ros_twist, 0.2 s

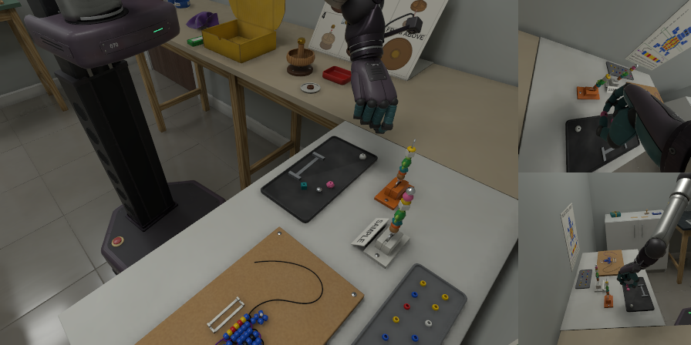R 685 188 107, 0 0 -100, 75 -67 0, 3, tips 18 34 106, 19 58 108, 7 45 63, -10 41 56, -22 41 52. Camera 842 -355 477, -48 55 -68, 78 63 -4

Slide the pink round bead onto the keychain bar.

twist: {linear: {x: 0.144, y: -0.067, z: 0.111}, angular: {x: 0.01, y: 0.00, z: 0.40}}
gripper: {position: 0.000}
thumb: {thumb_x: 0.000, thumb_y: 0.000, thumb_z: 0.000}
index: {index_x: 0.000, index_y: 0.000, index_z: 0.000}
middle: {middle_x: 0.000, middle_y: 0.000, middle_z: 0.000}
ring: {ring_x: -0.001, ring_y: 0.006, ring_z: -0.005}
little: {little_x: -0.001, little_y: 0.003, little_z: -0.005}
